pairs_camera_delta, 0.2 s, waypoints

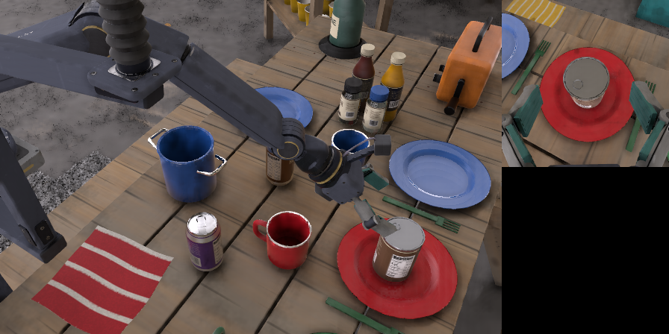R 234 70 775, 78 50 38, -10 70 -71, 93. Camera 1531, -2 -71 -70

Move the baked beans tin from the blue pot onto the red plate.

position x=-8 y=-11 z=-9 rotation rx=+0.1 ry=-0.3 rz=+0.3
